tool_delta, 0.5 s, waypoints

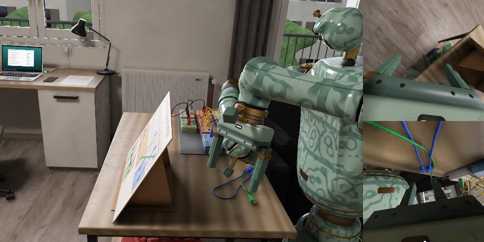R 283 522 986, 46 64 61, -81 2 59, 40. L 128 345 596, -19 97 -16, -62 1 79, 110. Base. Camera 582, 2 36 93, 100 -6 0

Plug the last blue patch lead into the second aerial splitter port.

R534503527499500499471 L500500500 B500500500
